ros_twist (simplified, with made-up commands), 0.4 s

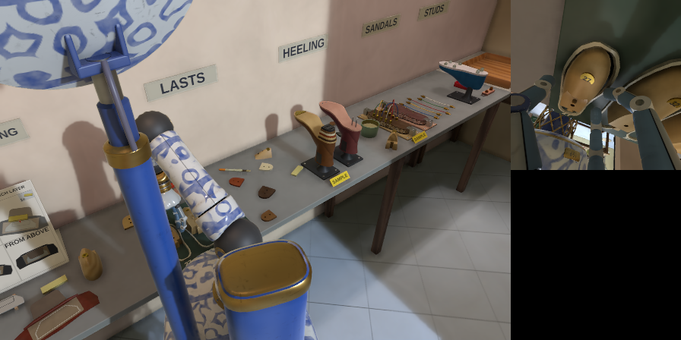R 432 155 44, -35 -11 -93, 31 -95 0, 59, tips 0 -72 145, 22 8 148, -14 9 147. Base. Camera -478 81 922, 78 -19 -59, -27 -96 -5

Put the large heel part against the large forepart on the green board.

twist: {linear: {x: -0.023, y: 0.062, z: 0.070}, angular: {x: 0.33, y: 0.03, z: 0.85}}
gripper: {position: 0.054}
thumb: {thumb_x: 0.000, thumb_y: 0.008, thumb_z: 0.003}
index: {index_x: -0.027, index_y: -0.005, index_z: -0.006}
middle: {middle_x: 0.000, middle_y: 0.000, middle_z: 0.000}
cmd_vel: {linear: {x: 0.000, y: 0.000}, angular: {z: 0.000}}
